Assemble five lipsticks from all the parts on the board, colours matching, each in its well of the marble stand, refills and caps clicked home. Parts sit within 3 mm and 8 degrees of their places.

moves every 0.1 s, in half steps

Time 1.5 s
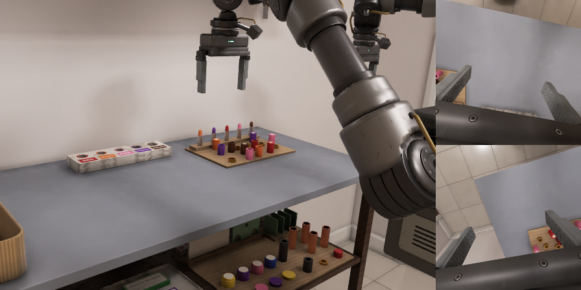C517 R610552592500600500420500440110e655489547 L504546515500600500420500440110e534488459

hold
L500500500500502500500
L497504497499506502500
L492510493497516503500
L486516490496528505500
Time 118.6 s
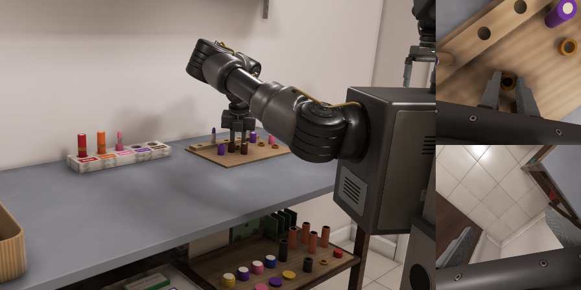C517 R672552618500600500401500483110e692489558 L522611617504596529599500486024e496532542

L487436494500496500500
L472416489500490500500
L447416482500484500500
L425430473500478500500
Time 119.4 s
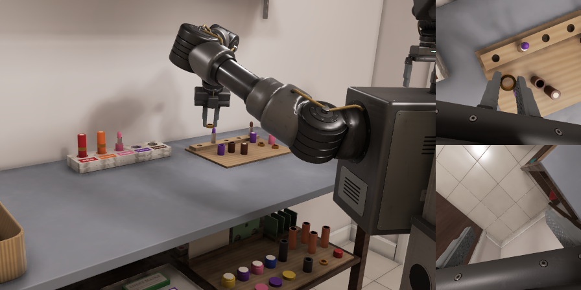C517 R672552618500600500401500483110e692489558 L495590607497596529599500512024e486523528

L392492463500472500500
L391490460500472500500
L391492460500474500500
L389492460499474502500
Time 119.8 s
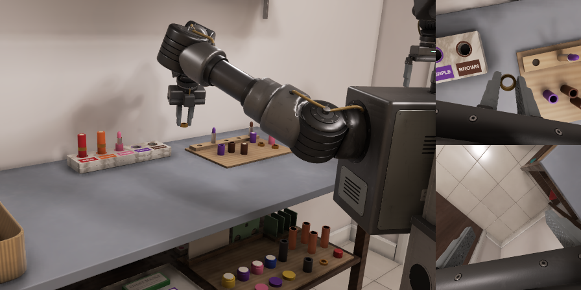C517 R672552618500600500401500483110e692489558 L477589600493596528596499527024e479523520

L391494460499472502500
L391492460499472502500
L393490461500472500500
L391490460500472500500
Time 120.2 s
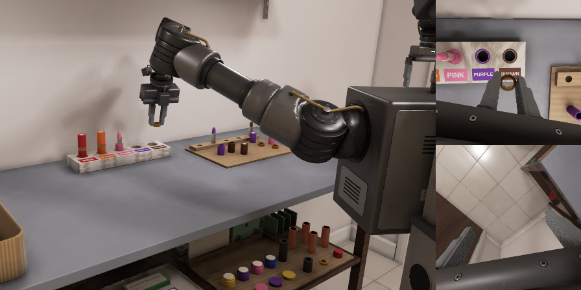C517 R672552618500600500401500483110e692489558 L453587591487596526588500547024e476524515

L391492460499472502500
L392492463501474502500
L402494466499480502500
L419498471499488502500
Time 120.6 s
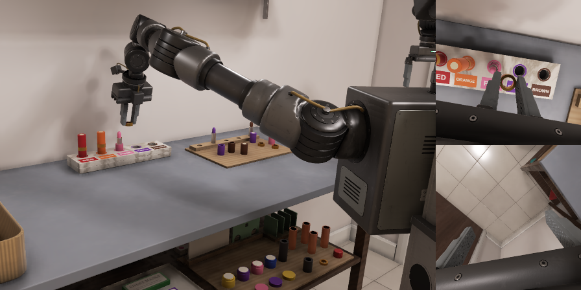C517 R672552618500600500401500483110e692489558 L435586585483596524581499559024e476525516

L447508482499494502500
L473516492
L492514498
L498506499
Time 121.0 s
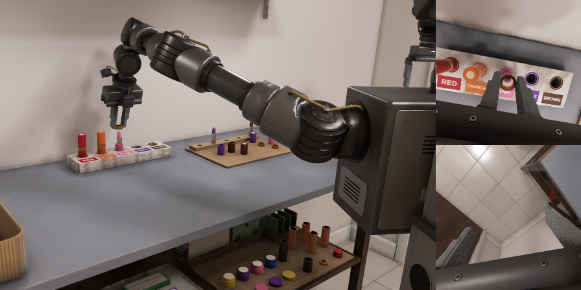C517 R672552618500600500401500483110e692489558 L427588582482596523579500561024e476527518

hold
hold
L502516501507500504500
L502528501514500510500e455514428
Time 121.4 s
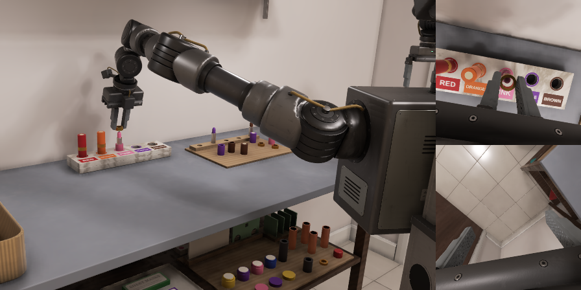C517 R672552618500600500401500483110e692489558 L428590582480595525579501561024e475528516

L501534496517498512500
L503526497517500512500
L504516499512500508500
L504508501
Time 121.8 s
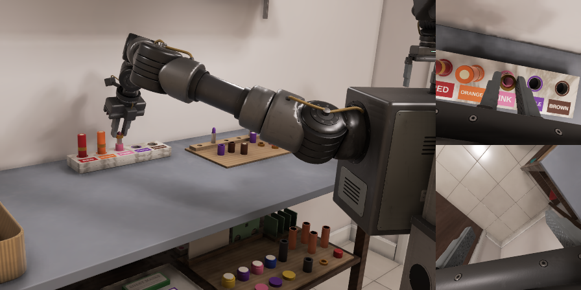C517 R672552618500600500401500483110e692489558 L428595582473590534579500562024e467532502

L501502504
L497502503498500499500
L497504503490500493500
L498508499481500486500
